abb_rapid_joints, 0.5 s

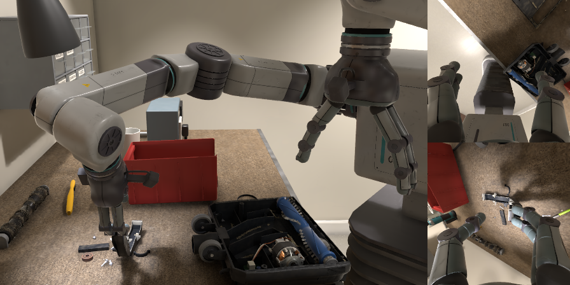R joints 113 33 -114 49 -88 115 148, 615 -388 125, -41 -38 -83, 62 56 -56, 45, tips 0 -32 145, 12 30 147, -12 31 147. L joints 116 17 -80 79 -76 107 -24, 490 -13 281, 0 0 -100, 0 -100 0, 126, tips 0 75 145, 12 -74 147, -12 -74 147. Torso joints 232. Camera 1005 203 486, -70 -64 -31, -68 74 0
T_ROB_R: MoveAbsJ [112.7,32.6,-114.1,49.3,-87.7,115.3,148.0], vmax, fine, tool0;
T_ROB_R: g_MoveTo 45.0;
T_ROB_R: Set_thumb [0.0,-31.6,145.3];
T_ROB_R: Set_index [11.5,30.4,146.8];
T_ROB_R: Set_middle [-11.5,30.5,146.9];
T_ROB_L: MoveAbsJ [115.6,16.6,-80.1,79.4,-75.7,107.2,-23.6], vmax, fine, tool0;
T_ROB_L: g_MoveTo 126.1;
T_ROB_L: Set_thumb [0.0,75.1,145.4];
T_ROB_L: Set_index [11.5,-74.1,146.5];
T_ROB_L: Set_middle [-11.5,-74.1,146.5];
Set_torso [232.3];

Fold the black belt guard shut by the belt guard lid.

T_ROB_R: MoveAbsJ [118.2,39.2,-118.7,58.7,-85.7,115.2,149.3], vmax, fine, tool0;
T_ROB_R: g_MoveTo 37.4;
T_ROB_R: Set_thumb [0.0,-26.0,144.3];
T_ROB_R: Set_index [11.5,25.3,145.8];
T_ROB_R: Set_middle [-11.5,24.8,145.9];
T_ROB_L: MoveAbsJ [115.5,16.6,-80.1,79.4,-75.8,107.2,-23.6], vmax, fine, tool0;
